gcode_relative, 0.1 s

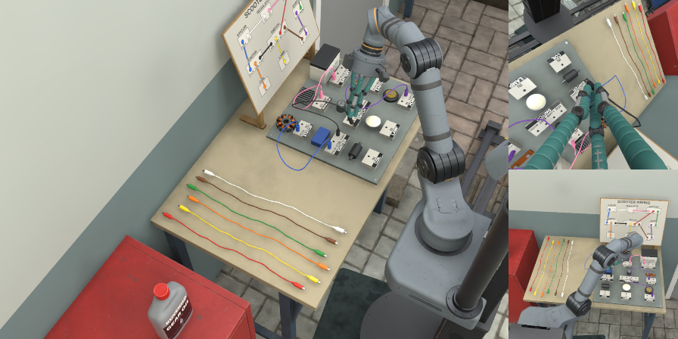R 460 -255 191, 0 49 -87, -18 86 48, 9. Base. Camera 2 911 1653, 34 -46 -82, -85 -52 -6

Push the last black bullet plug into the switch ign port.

G91 G1 X8.3 Y-21.4 Z-6.9 A-0.3 B-5.8 C2.4 S8.7
